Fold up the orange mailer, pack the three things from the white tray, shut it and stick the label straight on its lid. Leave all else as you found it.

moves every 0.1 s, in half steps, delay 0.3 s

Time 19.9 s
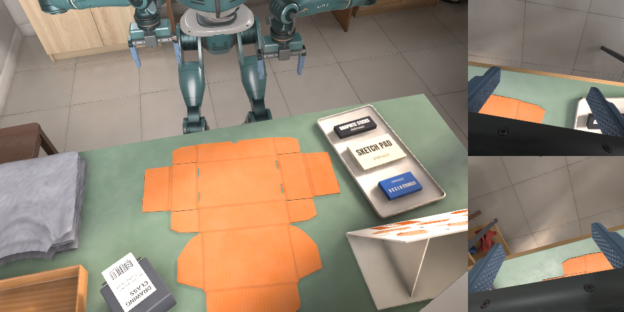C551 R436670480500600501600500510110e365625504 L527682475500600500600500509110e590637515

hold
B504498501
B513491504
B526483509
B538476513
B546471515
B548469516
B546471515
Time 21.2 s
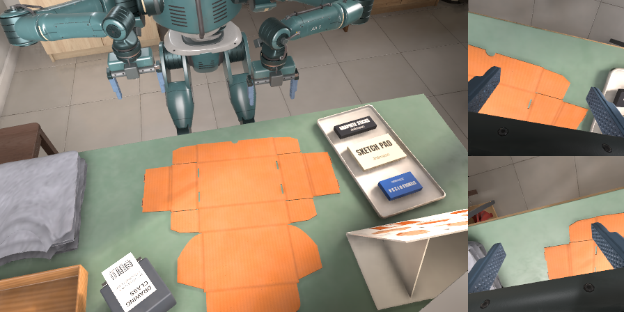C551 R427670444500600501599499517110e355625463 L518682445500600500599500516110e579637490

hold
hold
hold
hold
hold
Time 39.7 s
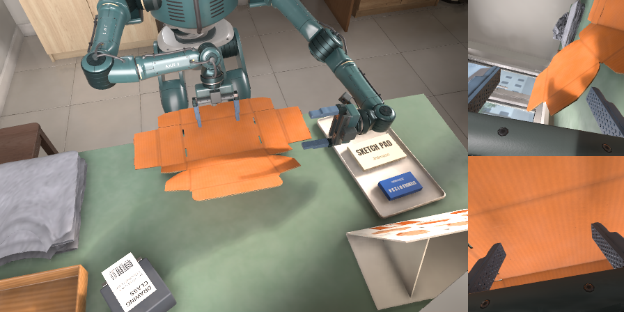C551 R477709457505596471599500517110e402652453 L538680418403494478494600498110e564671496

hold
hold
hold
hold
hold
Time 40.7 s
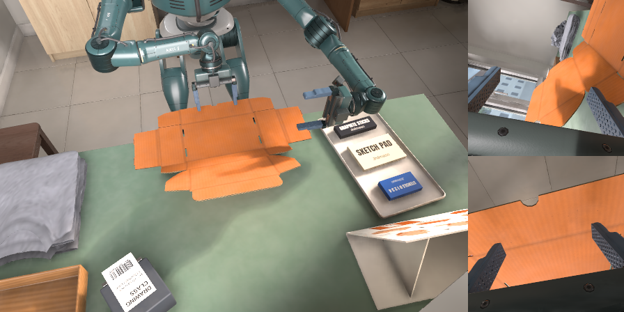C551 R476709472505596471598500517110e400652471 L537680433403494478494600498110e562671514

R492496471504468505460 L487498546492490484460
R491494463504458508462 L484496561489486479460
R488492453504446511500 L479496577484482475460e557486619
R485490443506438512500 L473494591482480471460e559464631
R482490438507432513500 L472492599482480468460e555436635
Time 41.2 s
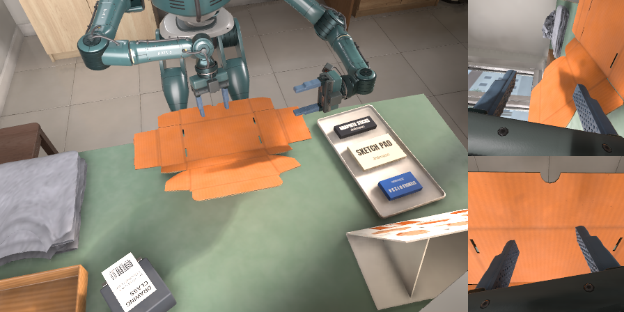C551 R474708465508597476590503544069e396650471 L534680444405505469508599491069e574678534

R480492437507430513500 L466498600480480467460e545416628
R482494441507432513500 L457506593480484470463e535396602
R487500452507440510500 L440524578482490474500e520414566
R491506463505448509500 L427546560484496478500
R490510470504454508500 L416564547486500482500
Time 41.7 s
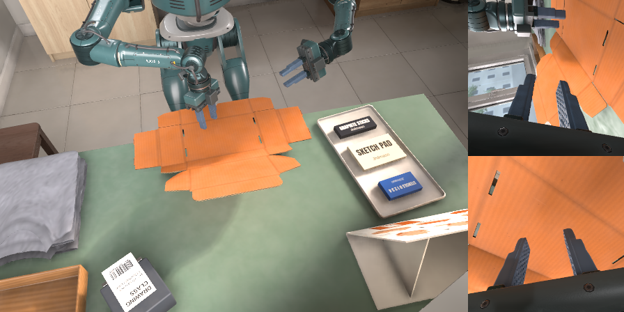C551 R470706450508599488551506586044e392646471 L527679468417523449538590479024e589666567

R492512474504458508500 L414570540487500485500
R495510481502468507500 L428556531489502489500
R497508488502480504500 L453534519493502492500
R497504490500488503500 L471522511496500495500
R498502493499490502500 L477518510498500496500
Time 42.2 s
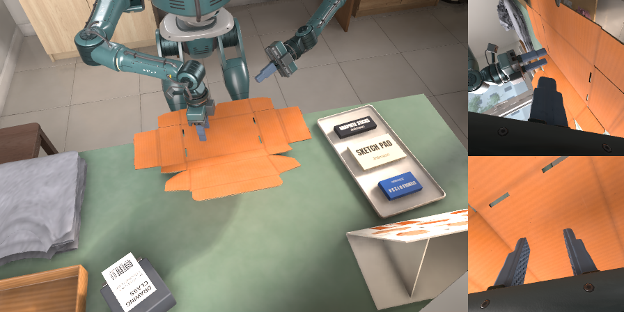C551 R467708441504600497509503600044e395646471 L507693482424529442554579469000e591659575

R498502493499490502500 L479520511498500496500
R498502493502490501500 L478520509498500496500
R499504494502490501500 L477518510496502495500
R499504494502490501500 L477518510496502495500
R498506493500488503500 L469530514496500495500e484546505
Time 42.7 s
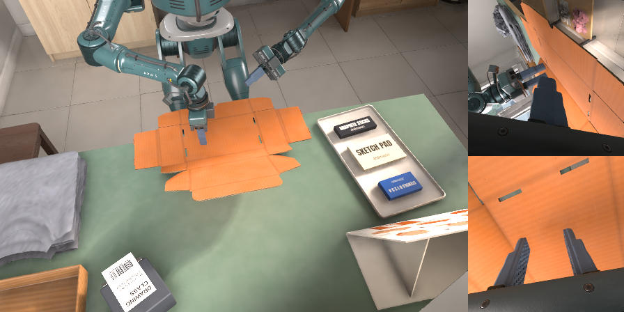C551 R467709438503600497498503600044e397646470 L500699486425530441557575466000e590662572

R496508489502486504500 L460546512495500494500e467582520
R497510488502484504500 L457556513493498492500e453598532
R499512492502488501500 L466572502494492495500
R500518497 L475590486492486497500
R498520499 L474578465491478495500
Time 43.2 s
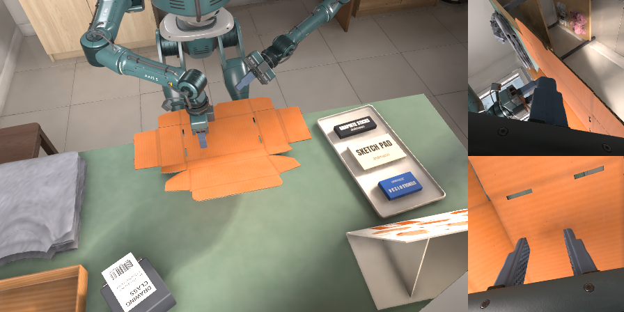C551 R466710436500600500485500599044e400647470 L490708489426532440560570462000e584677573

R500518500 L473544444488466493500e368620550
R500512500 L481518443490464493500e366598543
R500512500 L493502467496476495500e418552525
R500514500 L499494492501492498500e471516511
R500524500 L499488504504498501500e496502505
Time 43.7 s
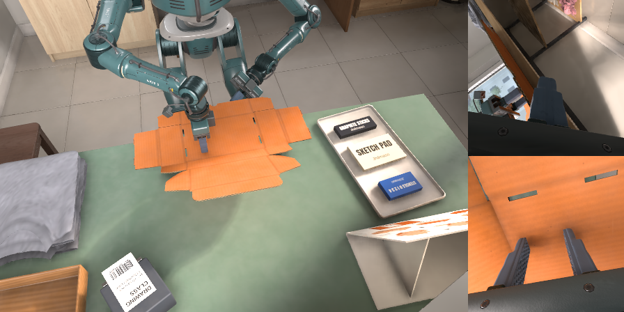C551 R466715436500600500483500598044e400649471 L483723479443528423571565471000e558704584

R500530500 L499488504506500502500e499500502
R500532500 L499492502504500501500
hold
hold
L501502498
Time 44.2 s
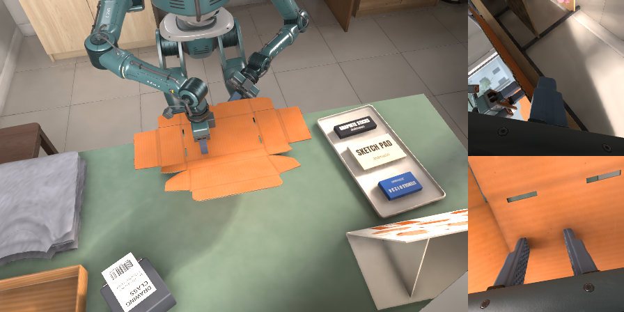C551 R466715436500600500483500598045e401650471 L483721479446531422572565476000e554705585

hold
L501490498507500500500
L500464497519500505500
L499438494528500506500
L503430482534500506500
L506432469535500507500
L507440458535500507500
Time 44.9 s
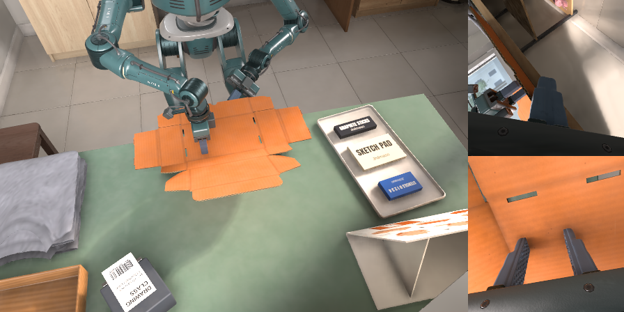C551 R466715435500600501483499598045e401650471 L483717480445537425571568481000e554706582

L509450449535500507500
L511464440535500507500
L512478439532500507500
R499532502 L513492447528498506500
L510504457524498505500
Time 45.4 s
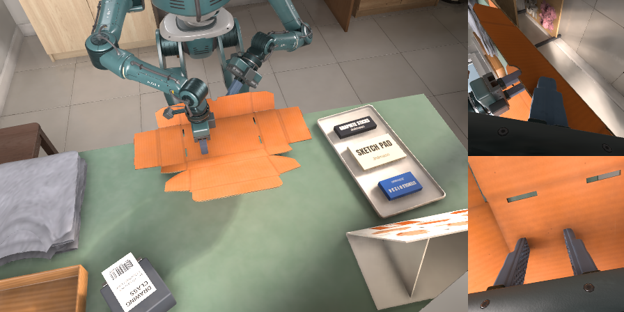C551 R466715435500600501483499599045e401650471 L485704472443554438568573502000e555707561

L510508465518498503500
L508510470513498503500
L507510475509498502500
L505510481506498502500
hold
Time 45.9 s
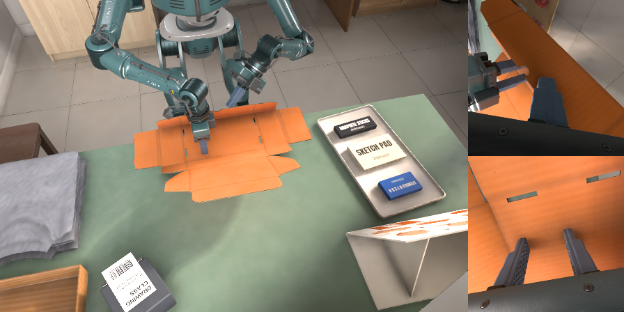C551 R466715435500600501483499599045e401650471 L486701461440565454564574521000e553703541

hold
hold
hold
hold
hold
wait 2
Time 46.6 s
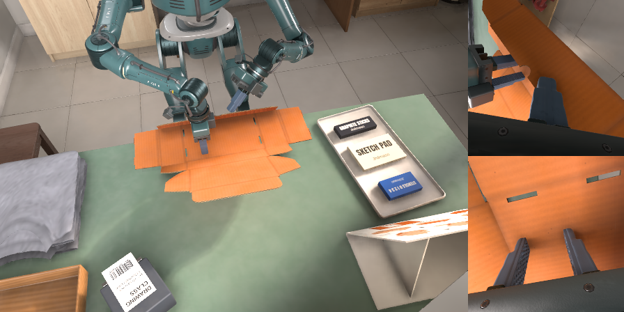C551 R466715435500600501483499599045e401650471 L487701458439566456563574524000e552703539

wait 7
L502504501494500498500
L497498523481500495500
L493498542469500494500
L490506555466500494500
L489518557465500493500
L489528557465500493500
L490530545471500495500
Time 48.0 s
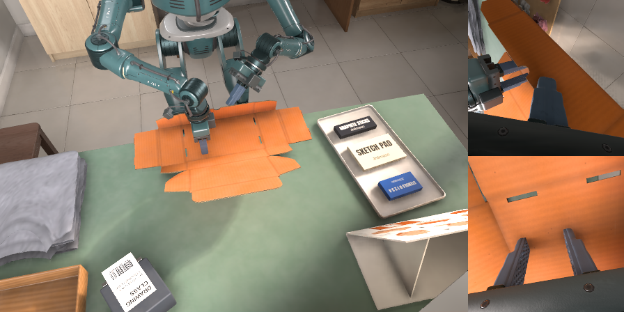C551 R466715435500600501483499599045e401650471 L486700465441560446565575513000e554704546

L495518524484500498500
L500508507
hold
hold
hold
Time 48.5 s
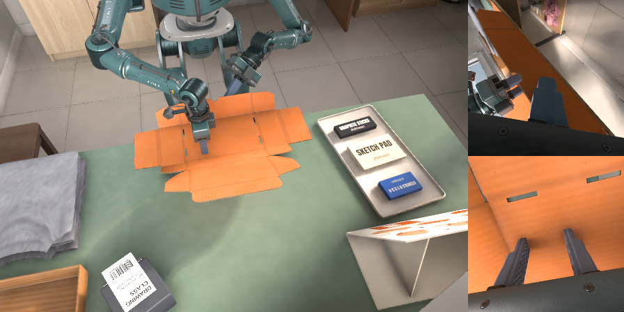C551 R466715435500600501483499599045e401650471 L484705476443549433568573495000e555707569

hold
L499504494
L500504493
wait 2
L516476502491528483540
L532452504482554468540
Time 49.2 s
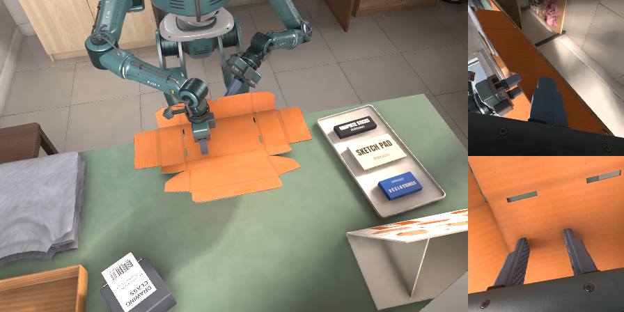C551 R466715435500600501483499599044e401650471 L484705475443549433568573496000e555707569

L546440505478568460540
L551448506478570460539
L567464501478570460500e562416465
L580482498478568460500
L592496495476570462500
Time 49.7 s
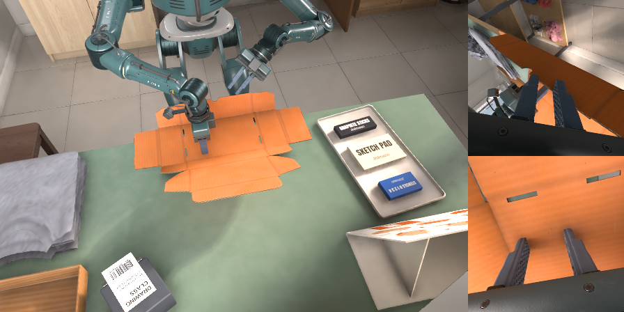C551 R466715435500600501483499599044e401650471 L491696477433555450574554460025e571694559

L600506494476570462500
L604510492478570460500
L599514493479566461500
L567530491483552469500
L527550491489534479500
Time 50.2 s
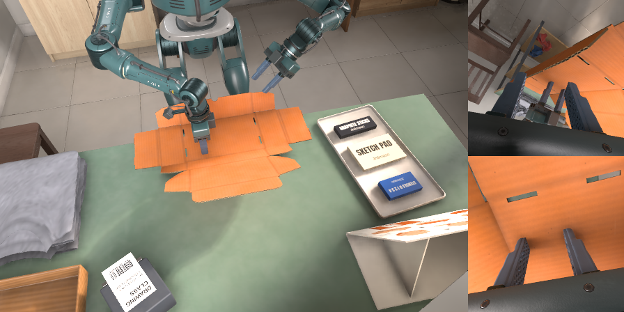C551 R466715435500600501483499599044e401650471 L516693476435573481542514410050e583675551

L486568489496516489500
L466574489
L470552492500500500500
hold
hold
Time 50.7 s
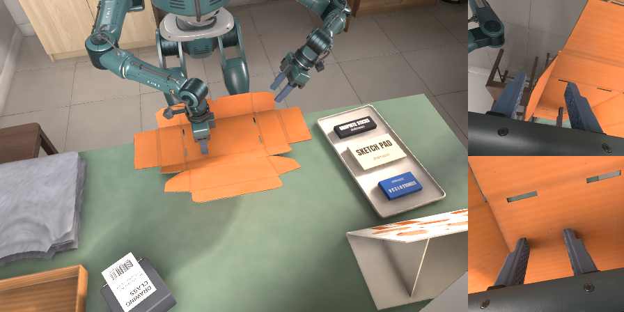C551 R466715435500600501483499599044e401650471 L521705474443582491516501401050e580678547

hold
L505500464501500496500
L510496432502500491500
L503492417503500487500
L492490421503500482500
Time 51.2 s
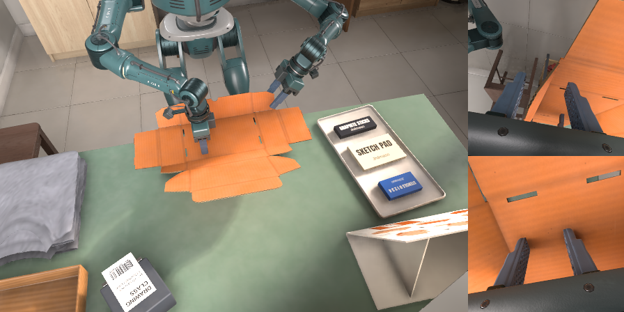C551 R466715435500600501483499599044e401650471 L520708474444582490517500401050e580679547

L472488431504500475500
L454488445506498469500
L441494462506498462500
L433502479507500458500
L433512499508500453500e437476431
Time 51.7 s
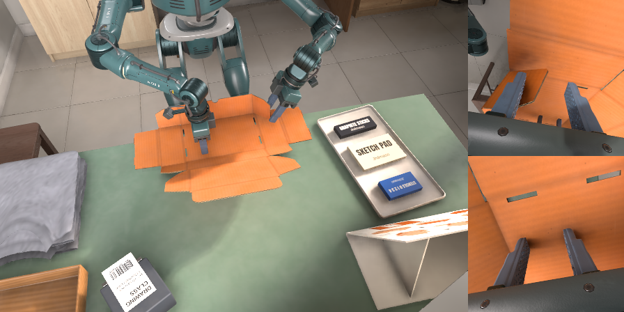C551 R466715435500600501483499599044e401650471 L515704454460592494516500401050e568676522

L436518514508500453500e445466440
L448522528506500466500e469466461
L462522534503500482500e489478481
L480516523
L492508507
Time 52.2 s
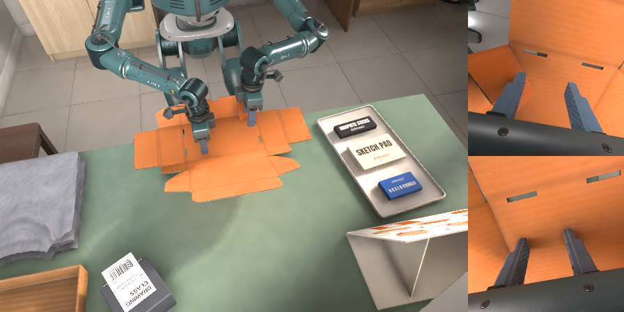C551 R466715435500600501483499599044e401650471 L500706454495600499516500401050e555670508

hold
hold
L525490477501500506500
L551478456497500513500
L576478460495500526500
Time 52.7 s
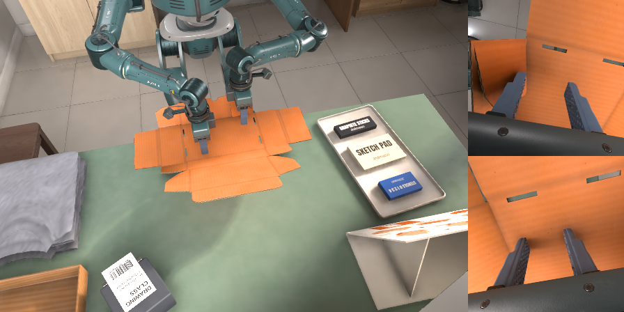C551 R466715435500600501483499599044e401650471 L496708458500600500516500401050e553668505

L587488479495500536530
L595500487493498542500
L598508487492498547500
L601518484492500550500
L597522476491500548500
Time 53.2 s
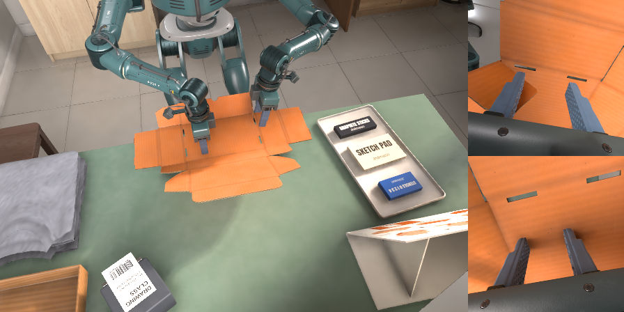C551 R466715435500600501483499599044e401650471 L512704451479598497516500401057e563667512

L576520450493500535500
L551516423495500519500
L526510414
L515508421
L509508426
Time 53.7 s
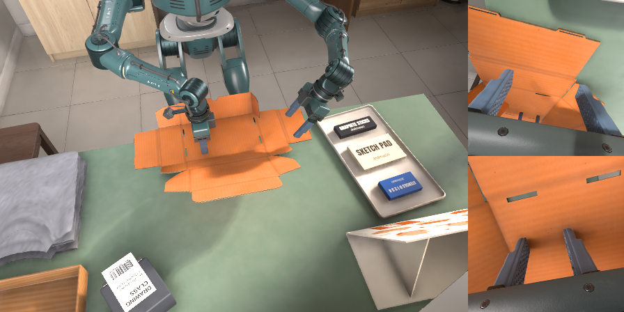C551 R466715435500600501483499599044e401650471 L535708443444583491517500401080e573671524

L474510442
L427512464
L426508491
L460502512e517516518
L489492524
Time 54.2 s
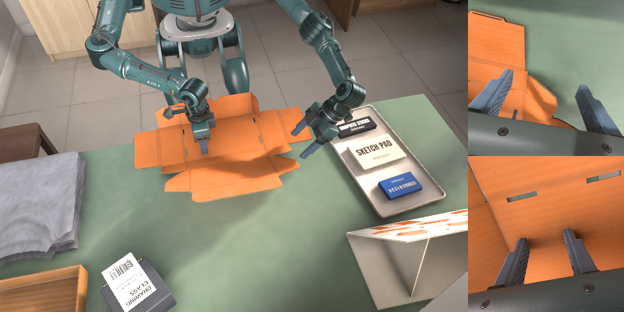C551 R466715435500600501483499599044e401650471 L534710426443581490517500401080e557664506

L493484525500500500486
L493480522
L494480521503500500471
L488486526506502482500
L478490531510502457500
